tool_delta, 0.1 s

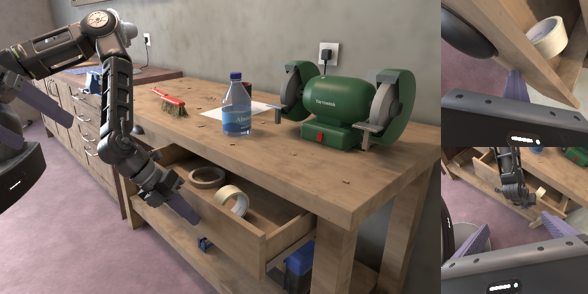R -323 168 503, 39 75 53, 92 -36 -17, 110. L -88 469 645, 61 79 2, 72 -55 -42, 0. Camera 1235, -2 39 92, 100 4 0

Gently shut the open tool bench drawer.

R500500500 L534515518496516509500
